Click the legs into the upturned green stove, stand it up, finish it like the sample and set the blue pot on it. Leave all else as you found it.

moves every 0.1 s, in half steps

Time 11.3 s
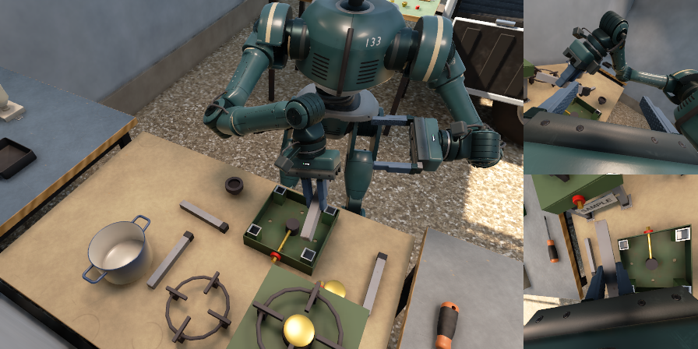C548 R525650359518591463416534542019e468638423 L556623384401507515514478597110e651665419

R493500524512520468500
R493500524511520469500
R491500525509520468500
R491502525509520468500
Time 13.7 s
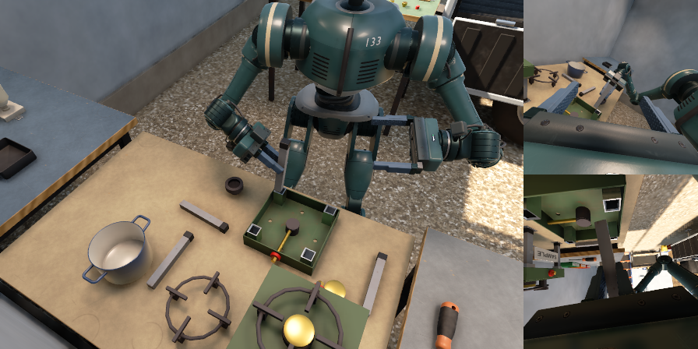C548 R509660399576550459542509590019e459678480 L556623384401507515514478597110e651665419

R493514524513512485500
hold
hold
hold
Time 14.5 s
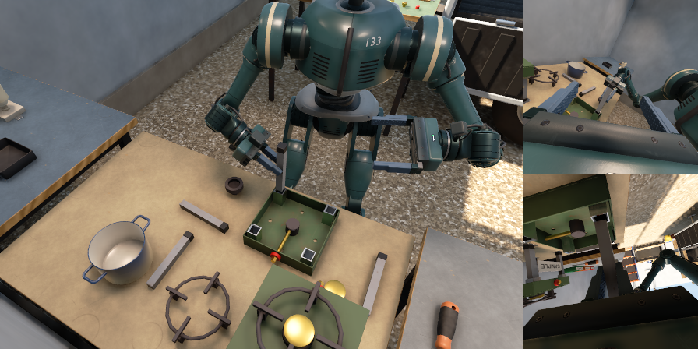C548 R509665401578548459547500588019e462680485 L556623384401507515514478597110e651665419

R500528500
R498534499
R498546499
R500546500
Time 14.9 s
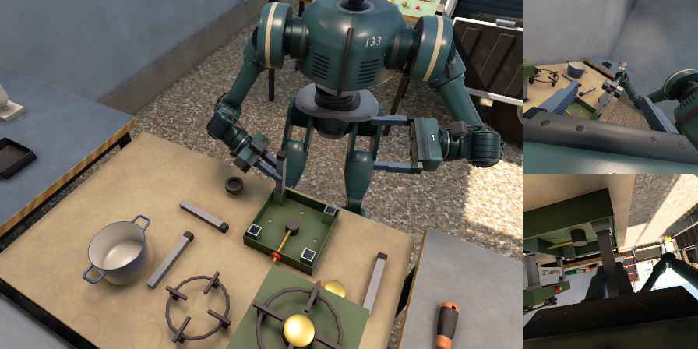C548 R509672401578548459547500589019e464682489 L556623384401507515514478597110e651665420

R499542502
R499536502
R500532500
R500540500
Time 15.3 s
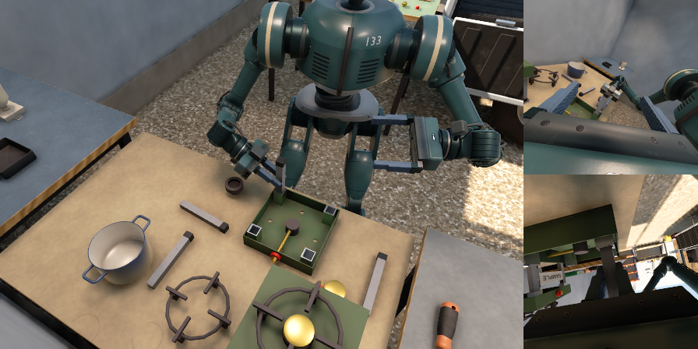C548 R509678401578546459547500588019e465682492 L556623385401507515514478597110e651665420

R500540500
hold
hold
hold
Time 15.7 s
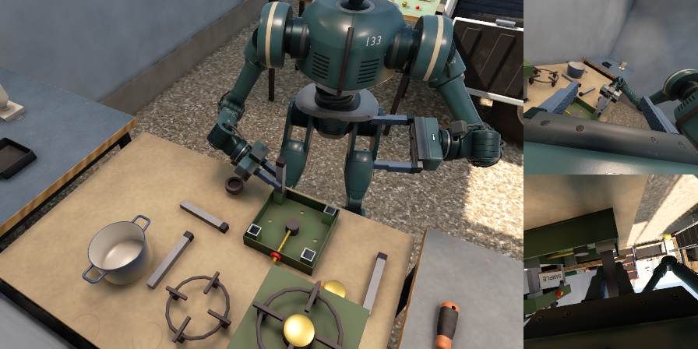C548 R509679401579545458547500588019e466683493 L556623385401507515514478597110e651665420

R498508499
R500494500
R500490500
hold
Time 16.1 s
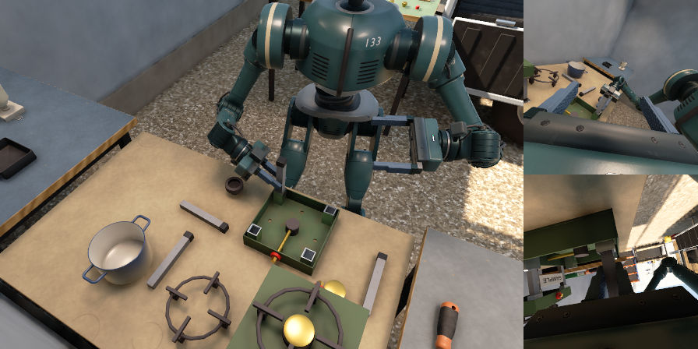C548 R509679401578548459547500589019e465683492 L556623384401507515514478597110e651665419

hold
R499492502500502500500
hold
hold
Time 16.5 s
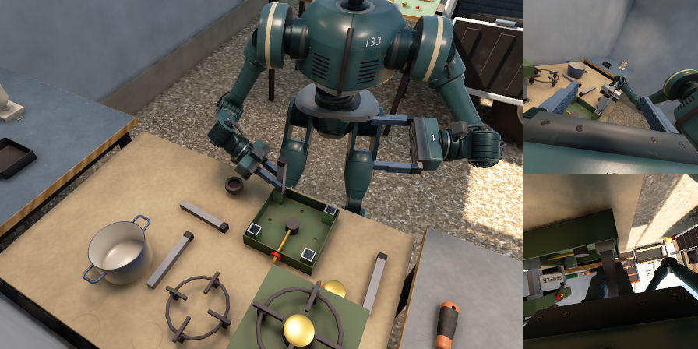C548 R509678401577549459547499588019e465682492 L556623384401507515514478597110e651665419

hold
R498502499
R498508499498500499529
R498508499
hold
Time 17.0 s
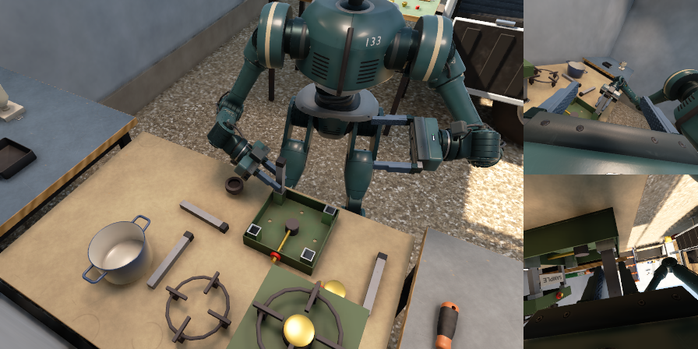C548 R509679401578548459547500588032e465682492 L556623384401507515514478597110e651665419

hold
hold
hold
R495498504
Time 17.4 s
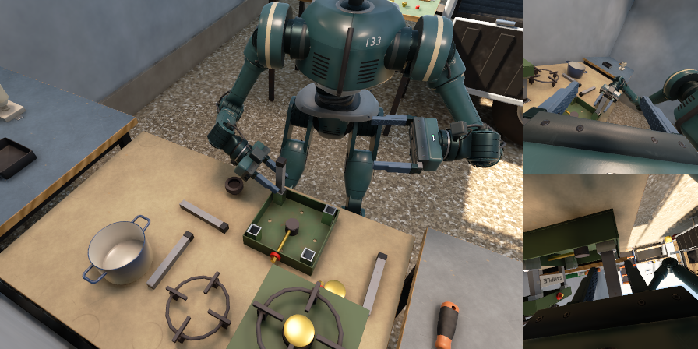C548 R509680401578548459547500588048e465682493 L556623384401507515514478597110e651665419

R466480520e486494513
R438464531499500502500e470484520
R439462518494496510500e465478505
R457470494486492520500
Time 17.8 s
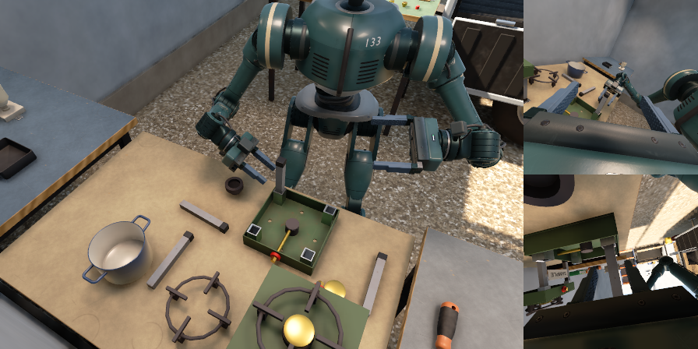C548 R499674405577549459546502589048e460680495 L556623384401507515514478597110e651665419

R474478473482490527500
R480484466481488529500
R482486462482486531500
R482486462482486531500
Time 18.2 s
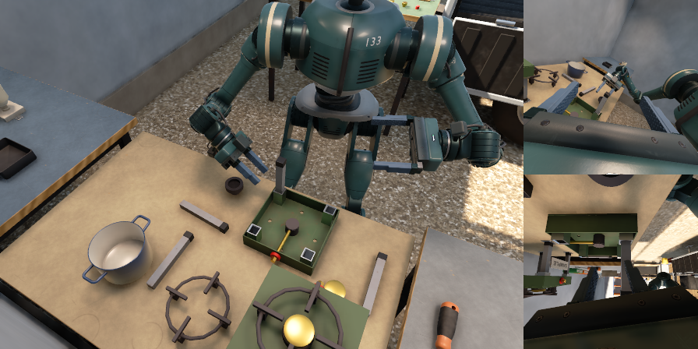C548 R494670398569559458535523591048e454675486 L556623384401507515514478597110e651665420

R480490463482486531500
R477492464483486530500
R477496464483486530500
R476498466484486532500
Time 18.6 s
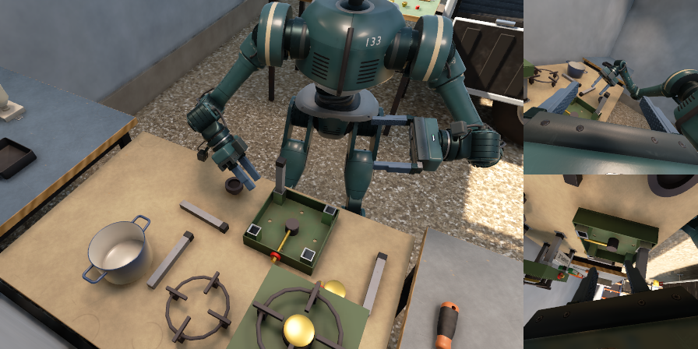C548 R490668391560568457519540590048e449670478 L556623384401507515514478597110e651665420

R475502467484486532500
R473504466485486531500
R471506467487484531500
R468506468488484532500
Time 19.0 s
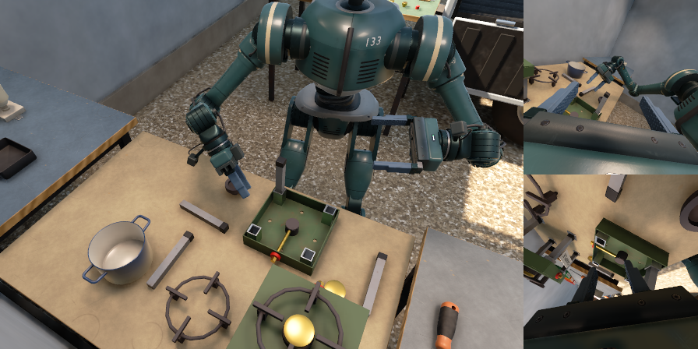C548 R484669384548576455498552585048e446666472 L556623384401507515514478597110e651665420

R467506469488484532500
R466508471488484532500
R464508470490484533500
R461506471490484533500
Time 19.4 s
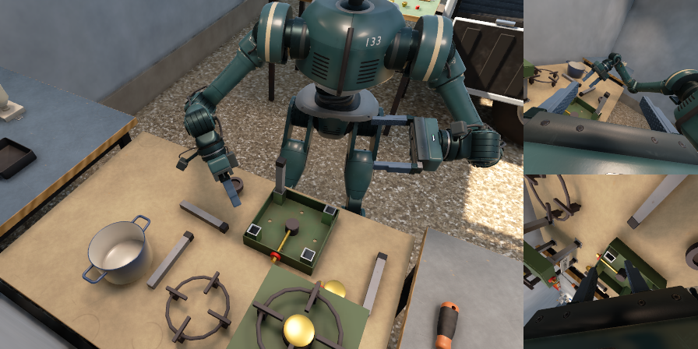C548 R477671377535582454475555579048e444661467 L556623384401507515514478597110e651665420

R461506471490484533500
R460508473490484533500
R459510474492484534500
R457510475495484534500
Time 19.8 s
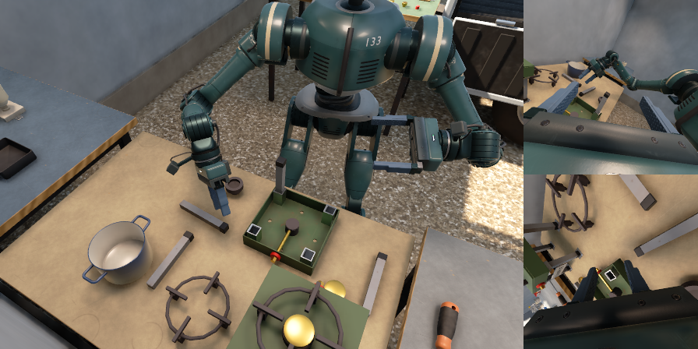C548 R469672371520585452452551571048e442657464 L556623384401507515514478597110e651665420

R454512476497484533500
R453512478499486534500
R452514479498486536500
R452514479498484536500
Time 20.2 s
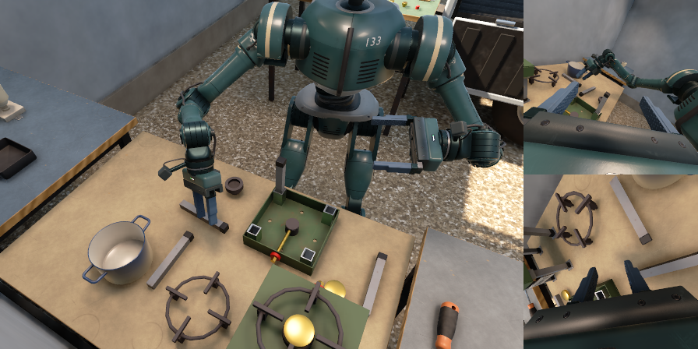C548 R459675366503588452433538564048e441654461 L556623384401507515514478597110e651665420

R452514479499484534500
R450514478499484534500
R449516480498484536500
R447516479498486536500
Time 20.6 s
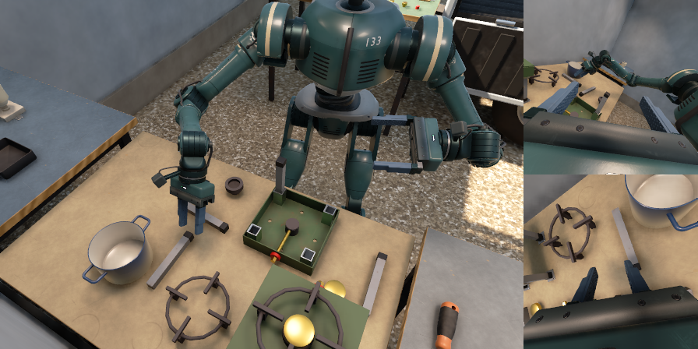C548 R448678362487586451418519554048e440651460 L556623384401507515514478597110e651665420

R447516479501486535500
R453516482502486533500
R471510490500492521500
hold
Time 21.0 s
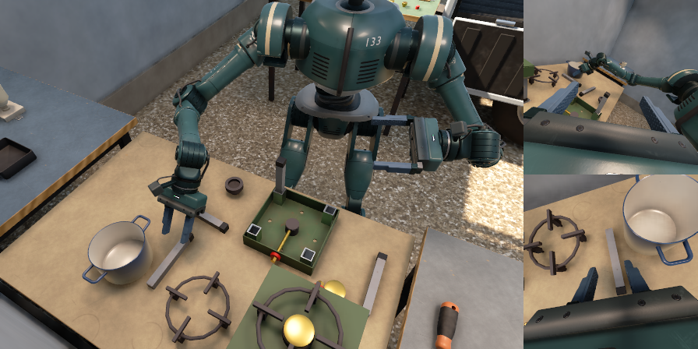C548 R439681359473582449412500547048e439650459 L556623384401507515514478597110e651665420

R498500499500500500500
hold
hold
hold
hold
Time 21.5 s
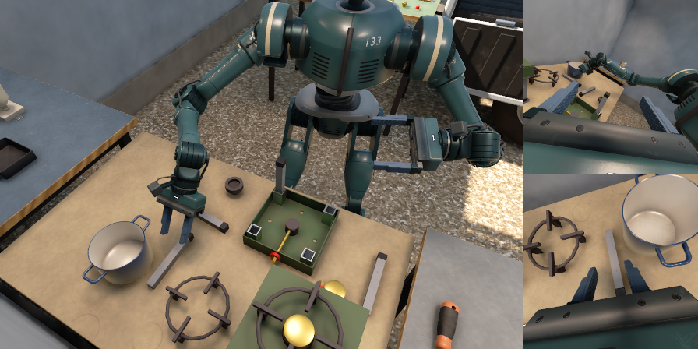C548 R439681358473582449412500547048e439650459 L556623384401507515514478597110e651665420

R494530494
R489560487
R486570485502500501500
R486562485502500501500
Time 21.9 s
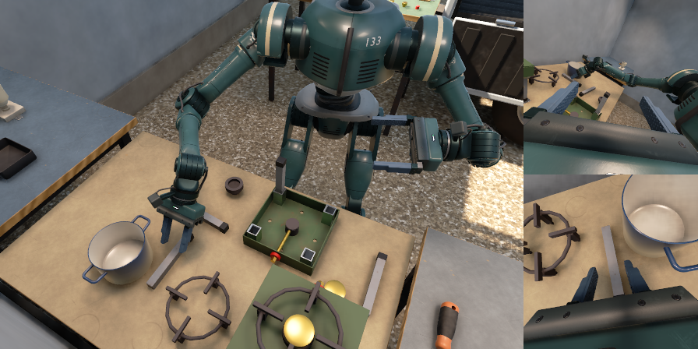C548 R437691356473582450412500547048e441653458 L556623384401507515514478597110e651665420

R489552487
R494542487
R498522492
hold
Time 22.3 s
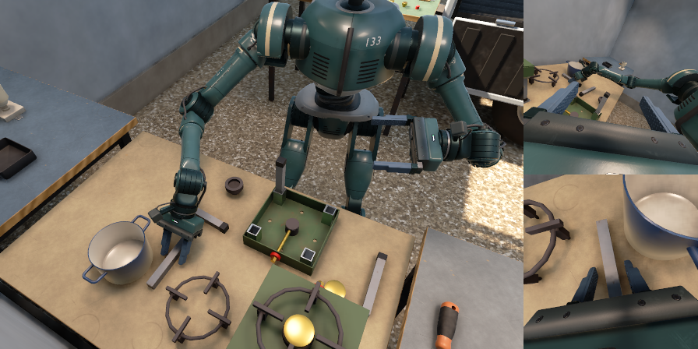C548 R435700354473582450412500547048e444655456 L556623384401507515514478597110e651665420

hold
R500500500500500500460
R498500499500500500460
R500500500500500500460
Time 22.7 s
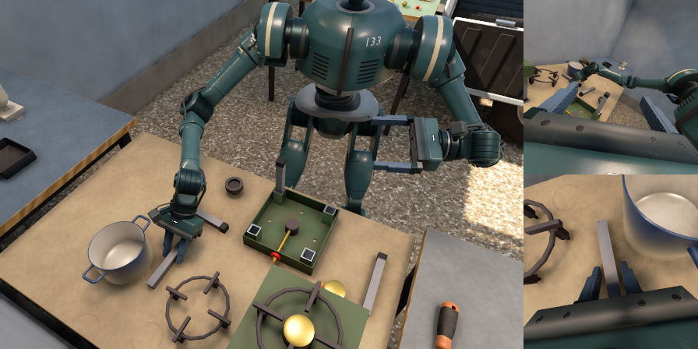C548 R435700354473582450412499547034e444655456 L556623384401507515514478597110e651665420

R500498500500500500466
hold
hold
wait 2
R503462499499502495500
